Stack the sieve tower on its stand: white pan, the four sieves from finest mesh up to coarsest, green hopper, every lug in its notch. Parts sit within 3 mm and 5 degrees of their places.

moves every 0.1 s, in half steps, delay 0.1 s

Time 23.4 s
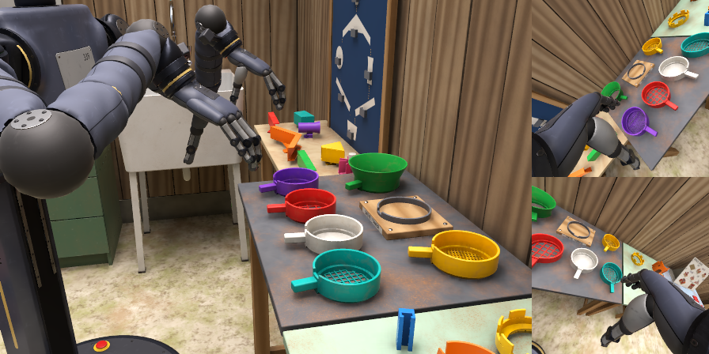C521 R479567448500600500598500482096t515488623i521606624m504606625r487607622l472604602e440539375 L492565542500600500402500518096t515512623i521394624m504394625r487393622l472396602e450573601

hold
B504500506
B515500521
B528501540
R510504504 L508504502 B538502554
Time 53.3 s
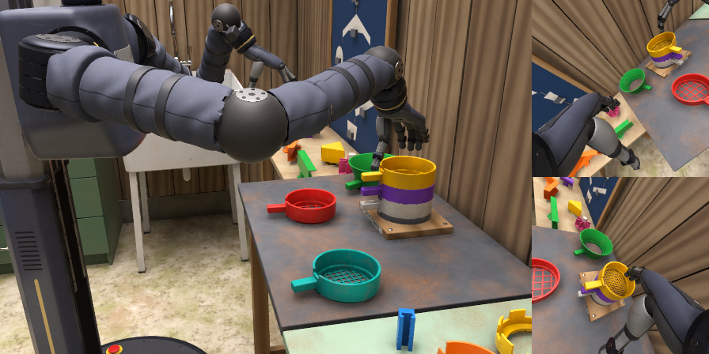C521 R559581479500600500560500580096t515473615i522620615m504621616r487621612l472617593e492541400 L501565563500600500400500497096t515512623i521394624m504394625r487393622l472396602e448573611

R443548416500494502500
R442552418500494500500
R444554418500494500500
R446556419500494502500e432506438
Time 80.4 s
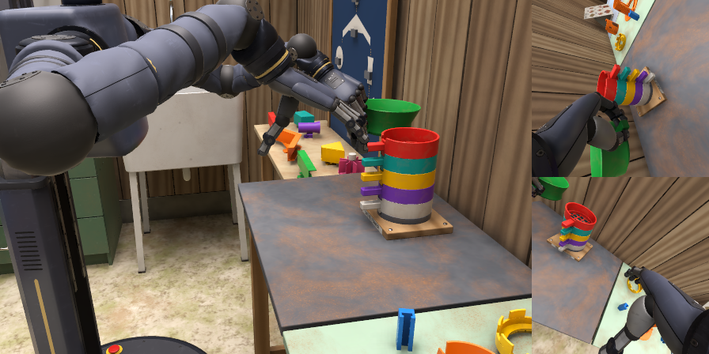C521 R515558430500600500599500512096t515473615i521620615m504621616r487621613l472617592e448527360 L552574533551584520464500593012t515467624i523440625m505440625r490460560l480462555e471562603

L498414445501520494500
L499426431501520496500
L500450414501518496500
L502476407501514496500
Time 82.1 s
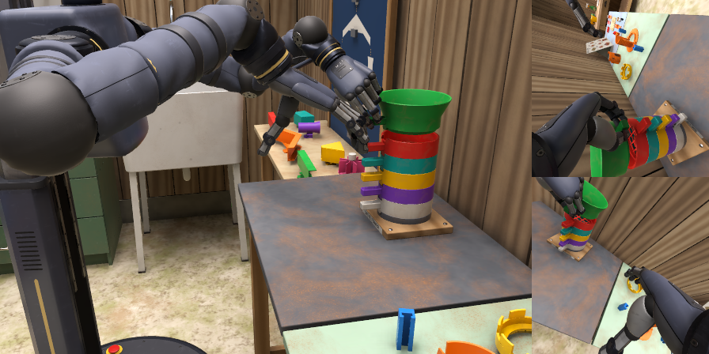C521 R515558430500600500599500512096t515473615i521620615m504621616r487621613l472617592e448527360 L552564497558581510484500599012t515467624i523440625m505440625r490460560l480462555e488557579

L500510500499502504500
L498510500
L498510500
L500508500
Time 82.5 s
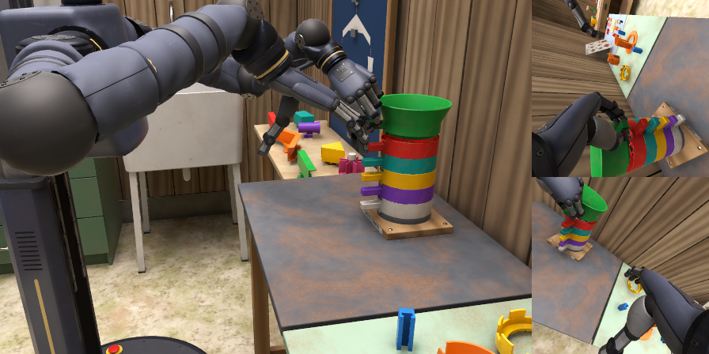C521 R515558430500600500599500512096t515473615i521620615m504621616r487621613l472617592e448527360 L552567496556582508486500599012t515467624i523440625m505440625r490460560l480462555e488558579

L500508500
L500510500
L500510500
L500506500
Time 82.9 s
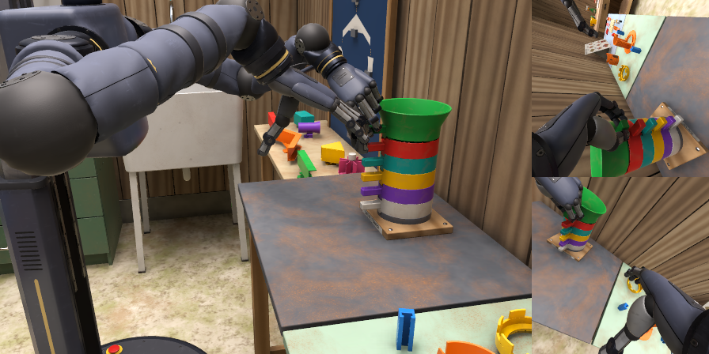C521 R515558430500600500599500512096t515473615i521620615m504621616r487621613l472617592e448527360 L552569496556582508486500599012t515467624i523440625m505440625r490460560l480462555e487559579

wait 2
Lt503472488i498514494m500514493
Lt501486496i499507498m500507497
Lt500501500i500500501m499500500
Lt500502500i500498500m500498500
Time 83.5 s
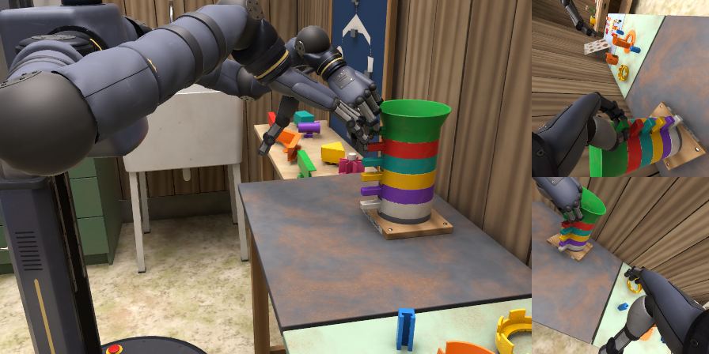C521 R515558430500600500599500512096t515473615i521620615m504621616r487621613l472617592e448527360 L552569496556582508486500599014t515468624i523439626m505439626r490460560l480462555e487559579

Lt500502500i500497500m500497500
Lt500503499i500496499m500496499
Lt500508500i500492500m500492500r500500502l500500501
Lt500512500i500489500m500488500l500500503
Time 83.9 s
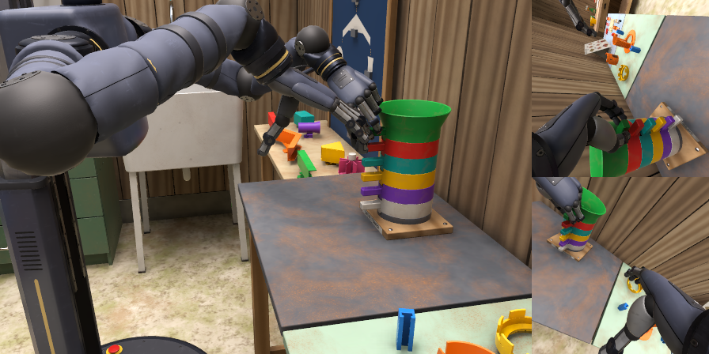C521 R515558430500600500599500512096t515473615i521620615m504621616r487621613l472617592e448527360 L552569496557582508486500599023t515473624i523434625m505434625r490460561l479462555e487559579

Lm501491500r500500502
Lt500505500r500500502l500499503
Li501498500r500500502
Lr500500502
Lr500500502l500500501
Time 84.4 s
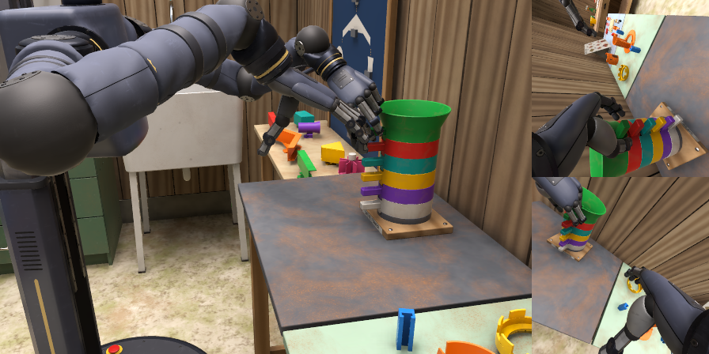C521 R515558430500600500599500512096t515473615i521620615m504621616r487621613l472617592e448527360 L552569496557582508486500599042t515482624i524425625m506425625r490460564l479461559e487559579

L494494501
L487486502
L474470507
L456456518
L442456540e485482546
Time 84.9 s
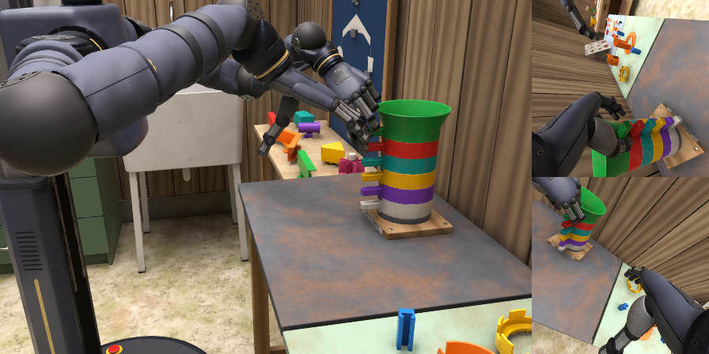C521 R515558430500600500599500512096t515473615i521620615m504621616r487621613l472617592e448527360 L549566497557582508486500599042t515482624i524425625m506425625r490460566l479461559e487558580

L437470561e471486566
L438484578
L442494583
L449498576
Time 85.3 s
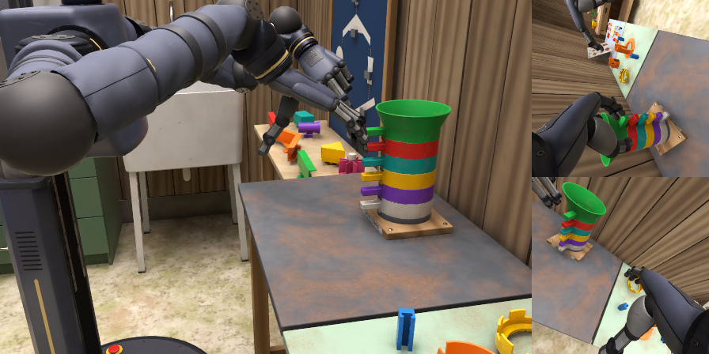C521 R515558430500600500599500512096t515473615i521620615m504621616r487621613l472617592e448527360 L536559508557582508486500599042t515482624i524425625m506425625r490460566l479461559e481556593

L457498563
L469496545
L481496527
L490498512
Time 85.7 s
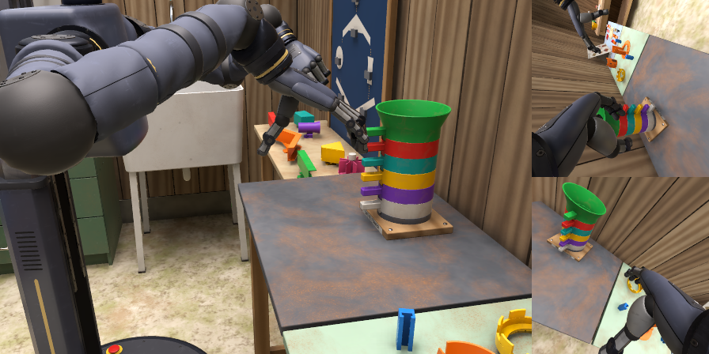C521 R515558430500600500599500512096t515473615i521620615m504621616r487621613l472617592e448527360 L527558522557582508486501599042t515482624i524425625m506425625r490460566l479461559e471555606

L497500506
hold
hold
hold
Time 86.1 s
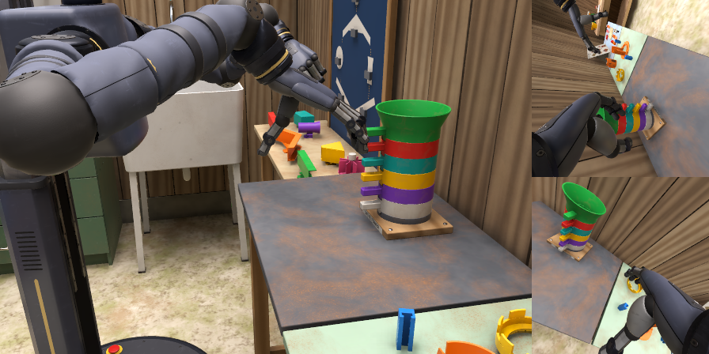C521 R515558430500600500599500512096t515473615i521620615m504621616r487621613l472617592e448527360 L526558524557582508486500599042t515482624i524425625m506425625r490460566l479461559e470555607

hold
hold
hold
hold
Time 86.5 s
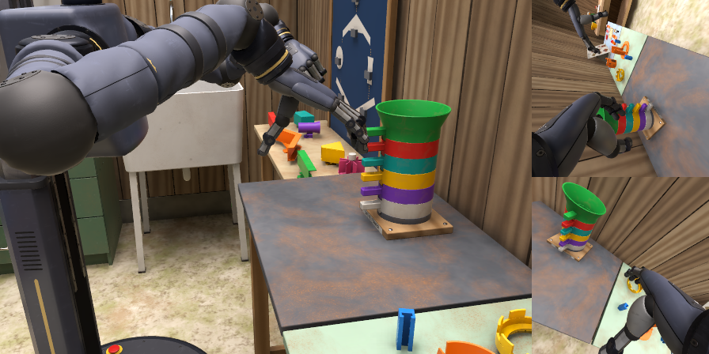C521 R515558430500600500599500512096t515473615i521620615m504621616r487621613l472617592e448527360 L526558524557582508486500599042t515482624i524425625m506425625r490460566l479461559e470555607

hold
hold
hold
hold
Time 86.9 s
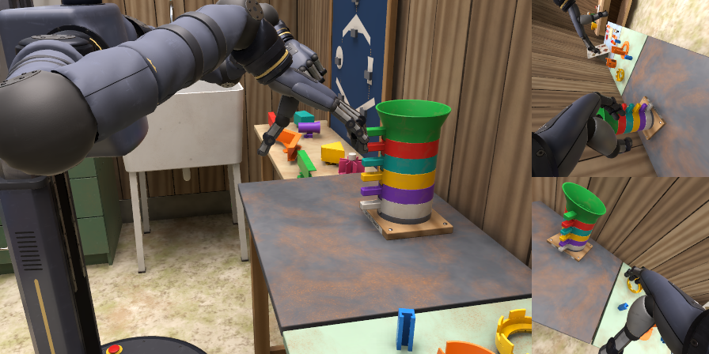C521 R515558430500600500599500512096t515473615i521620615m504621616r487621613l472617592e448527360 L526558524557582508486500599042t515482624i524425625m506425625r490460566l479461559e470555607

done
